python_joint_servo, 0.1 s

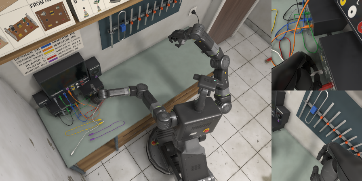R joints 150 -1 -71 44 -83 99 -155, 501 58 529, 0 0 -100, 87 50 0, 8, tips 18 31 106, 18 64 108, 7 43 74, -10 40 66, -22 39 60. L joints 83 7 79 88 -50 -84 39, 495 633 27, 62 -22 -75, 33 -80 50, 0, tips 17 -35 106, 18 -56 108, 7 -45 63, -10 -43 56, -22 -42 51. Torso joints 135. Base. Camera -269 607 1604, 41 -17 -89, -27 -96 6
right.servo_j([2.612, -0.015, -1.237, 0.776, -1.440, 1.728, -2.703])
right.gripper.move(0.008)
right.move_thumb(0.018, 0.031, 0.106)
right.move_index(0.018, 0.064, 0.108)
right.move_middle(0.007, 0.043, 0.074)
right.move_ring(-0.010, 0.040, 0.066)
right.move_little(-0.022, 0.039, 0.060)
left.servo_j([1.447, 0.130, 1.377, 1.528, -0.880, -1.465, 0.683])
left.gripper.move(0.000)
left.move_thumb(0.017, -0.035, 0.106)
left.move_index(0.018, -0.056, 0.108)
left.move_middle(0.007, -0.045, 0.063)
left.move_ring(-0.010, -0.043, 0.056)
left.move_little(-0.022, -0.042, 0.051)
torso.move(0.135)
base.move(0.000, 0.000, 0.000)

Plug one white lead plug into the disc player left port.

right.servo_j([2.612, -0.016, -1.238, 0.773, -1.441, 1.727, -2.705])
right.move_little(-0.021, 0.039, 0.060)
left.servo_j([1.451, 0.135, 1.372, 1.497, -0.885, -1.454, 0.705])
left.move_thumb(0.020, -0.056, 0.093)
left.move_index(0.022, -0.037, 0.094)
left.move_ring(-0.010, -0.043, 0.057)
left.move_little(-0.022, -0.042, 0.052)
